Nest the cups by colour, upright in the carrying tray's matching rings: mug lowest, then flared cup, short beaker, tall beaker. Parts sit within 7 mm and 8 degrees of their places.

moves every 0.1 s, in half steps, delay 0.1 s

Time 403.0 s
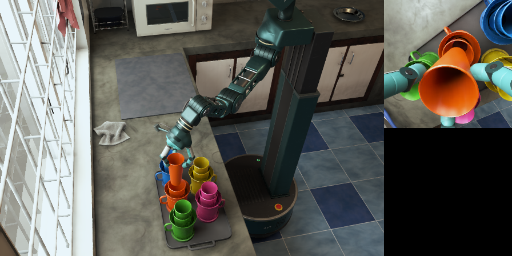C544 R493771486488599491580515559057t500464652i532519652m468518652e546749550

R504580502
R500594500
R500594500
R500578500
R500564502
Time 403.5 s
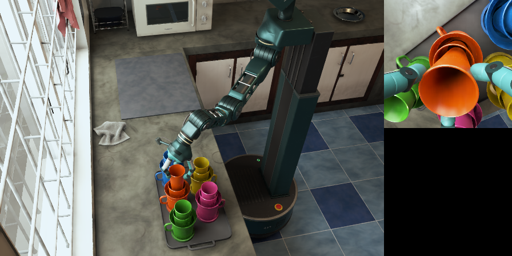C544 R493791486489599491580514559057t500464652i532519652m468518652e548763553

R500544502i490493497
R500530502i490493497
R500514500i490493497
R500506500i490493497
Ri490493497
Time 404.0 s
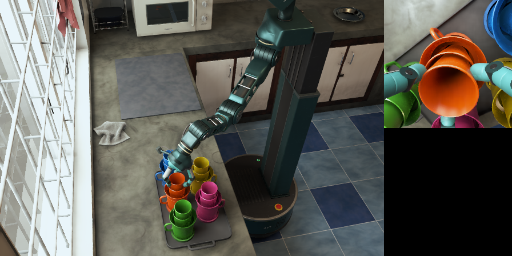C544 R493800486488599491580515559057t500464652i532519652m468518652e549767554

Ri490493497
Ri490493497
Ri490493497
Rt500506499i492494498m508495498
Rt500502499i497498499m503498499
R500500500t500499500i501500500m499500500
R500498500t500499500i501501500m499501500
Rt500498500i501501500m498501500
R500496500t500498500i502501500m498501500
R500494500t500494500i505503500m495503500
R500486500t500494500i505503500m495503500
R500474500t500495500
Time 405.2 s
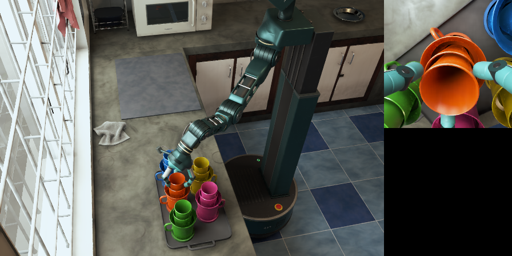C544 R493799486488599491580515559067t500459652i537521652m464521652e549767554

R500452502t500497500
R496430506t500497500i502501500m497501500
R486416524500504500500t500492500i507504500m493504500
R476416548500510500500t500487500i511507500m489507500
R460440582500516500500t500483500i515509500m485508500
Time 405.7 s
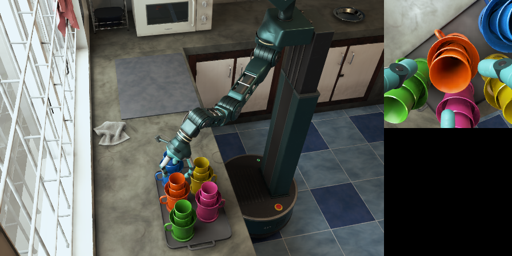C544 R492784489488599491581515557081t500451652i542524652m458524652e547761553

R448470608502518500500t500482500i516509500m484509500
R442492626502522500500t500482500i516509500m484509500
R442498634500524500500t500484500i516509500m484509500
R444502636500526498500t500485500i514508500m486508500
R444500636502526498500
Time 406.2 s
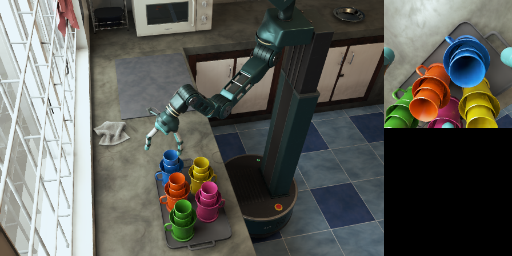C544 R477777522486599493591515539142t500421652i569540652m431540653e535769566

R440500634502528500500
R438500634502528500500t500498500m499501500
R438500632502530500500
R438500628502528500500
R446500614500526500500
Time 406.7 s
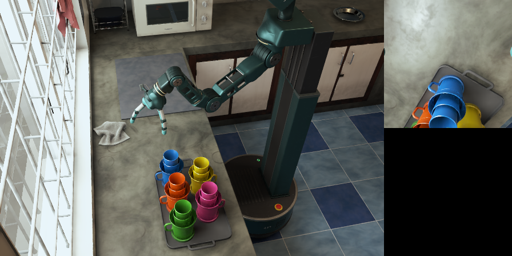C544 R461777557485599498598515515148t500415652i573542652m427542652e525772582

R454500596500522500500
R468498566502514500500
R482498540502508500500
R492500516
hold
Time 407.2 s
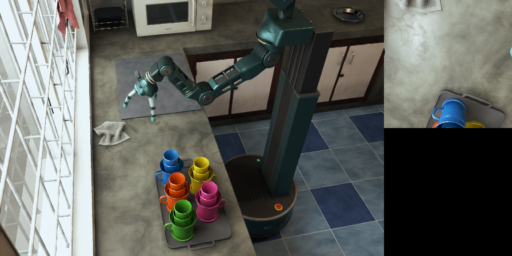C544 R454777573486599499599514504148t500415652i573542652m427542652e521772591

R500500500
hold
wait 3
R502502498
hold
hold
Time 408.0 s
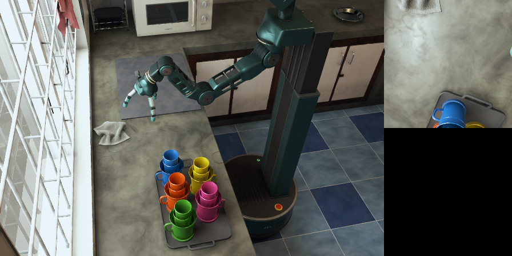C544 R454777572486599500599514504148t500415652i573542652m427542652e521772590

hold
hold
hold
hold
hold
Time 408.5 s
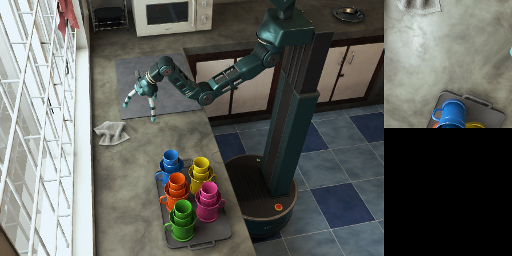C544 R454777572486599500599514504148t500415652i573542652m427542652e521772590

hold
hold
hold
hold
hold
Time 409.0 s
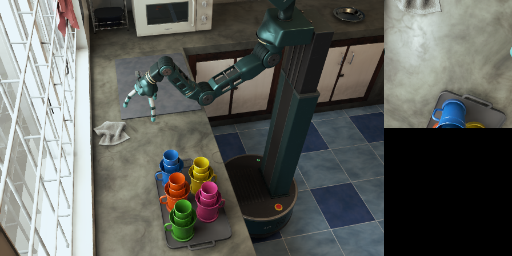C544 R454777572486599500599514504148t500415652i573542652m427542652e521772590

done
